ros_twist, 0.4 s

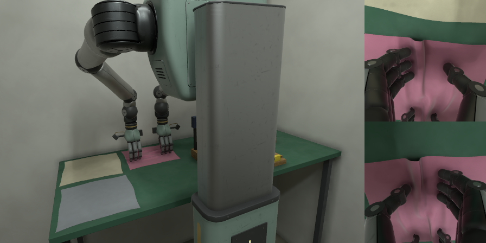R 561 -39 18, -1 0 -100, -100 0 1, 43, tips 0 -33 145, 23 29 147, 0 27 147, -23 27 147. L 560 128 18, -1 1 -100, 100 -1 -1, 53, tips 0 40 145, 23 -31 147, 0 -31 147, -23 -26 146. Base. Camera -556 349 490, 88 -40 -26, -42 -91 -3

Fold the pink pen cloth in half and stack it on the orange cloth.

right_twist: {linear: {x: -0.002, y: 0.000, z: 0.002}, angular: {x: 0.00, y: 0.00, z: 0.00}}
right_gripper: {position: 0.019}
right_thumb: {thumb_x: 0.000, thumb_y: -0.002, thumb_z: -0.001}
right_index: {index_x: 0.000, index_y: 0.007, index_z: -0.002}
right_middle: {middle_x: 0.000, middle_y: 0.003, middle_z: -0.002}
right_ring: {ring_x: 0.000, ring_y: 0.001, ring_z: 0.000}
left_twist: {linear: {x: 0.001, y: 0.000, z: 0.003}, angular: {x: 0.00, y: 0.00, z: 0.00}}
left_gripper: {position: 0.045}
left_thumb: {thumb_x: 0.000, thumb_y: -0.011, thumb_z: 0.000}
left_index: {index_x: 0.000, index_y: -0.004, index_z: -0.001}
left_middle: {middle_x: 0.000, middle_y: -0.005, middle_z: -0.002}
left_ring: {ring_x: 0.000, ring_y: 0.006, ring_z: 0.000}
cmd_vel: {linear: {x: 0.000, y: 0.000}, angular: {z: 0.000}}
